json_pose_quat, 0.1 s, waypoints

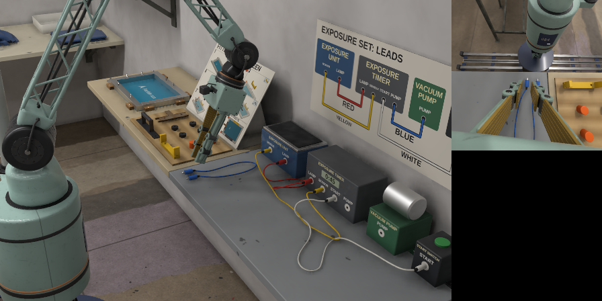R 503 -159 90, -40 4 -92, 13 99 -1, 25. Base. Camera -151 -1519 886, 43 78 -46, 88 -48 0
{"arm": {"position": [0.503, -0.159, 0.090], "rotation": [0.205, -0.065, -0.976, -0.008], "gripper": 0.025}, "base": [0.000, 0.000, 0.000]}

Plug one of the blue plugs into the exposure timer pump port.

{"arm": {"position": [0.502, -0.158, 0.086], "rotation": [0.206, -0.060, -0.977, -0.014]}}
